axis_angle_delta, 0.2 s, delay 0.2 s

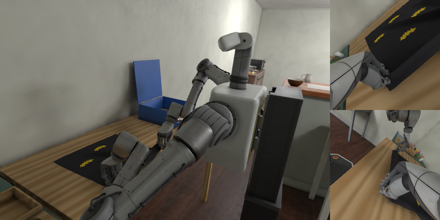R 427 -171 827, 0 0 -100, 7 100 0, 0, tips 17 42 135, 26 52 135, 8 56 137, -11 52 131. L 466 216 811, -17 1 -99, -98 6 17, 0, tips 17 -41 134, 26 -52 135, 5 -51 135, -11 -51 132. Base. Camera -94 855 1426, 44 -84 -31, -87 -49 7

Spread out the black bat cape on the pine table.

right position: 0.1 0.0 -0.7; rotation: -0.02 0.20 -0.98 0.5; thumb: 0.6 4.4 -2.5; index: -0.8 -2.4 -1.3; middle: -0.3 -1.8 -1.0; ring: 0.0 -0.7 -0.3
left position: 0.1 0.1 -1.0; rotation: -0.04 -1.00 0.01 5.6; thumb: 0.6 -4.4 -2.4; index: -0.8 2.4 -1.3; middle: 0.0 1.3 -0.8
